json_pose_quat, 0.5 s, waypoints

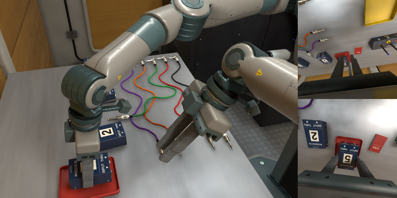R 835 -26 53, 14 -2 -99, 14 99 -1, 65. L 660 56 141, 55 -13 -83, 22 98 0, 26. Camera 838 404 610, -29 -72 -63, -93 37 0
{"right": {"position": [0.835, -0.026, 0.053], "rotation": [0.069, 0.070, 0.995, -0.007], "gripper": 0.065}, "left": {"position": [0.660, 0.056, 0.141], "rotation": [0.294, 0.106, 0.949, -0.035], "gripper": 0.026}}

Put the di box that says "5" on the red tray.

{"right": {"position": [0.835, -0.026, 0.051], "gripper": 0.054}, "left": {"position": [0.661, 0.069, 0.143], "rotation": [0.293, 0.106, 0.950, -0.033]}}
